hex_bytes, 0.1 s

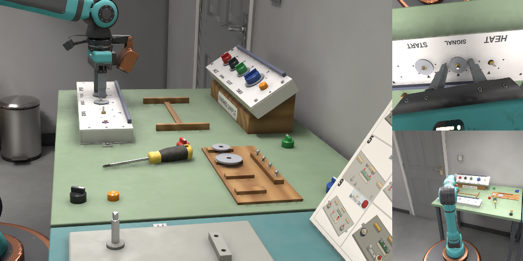R -258 398 1541, 0 100 0, -36 0 93, 51. Base. Camera 448, 1 31 95, 100 -4 0

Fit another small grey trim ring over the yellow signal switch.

7E37C77858008008008A1800800800
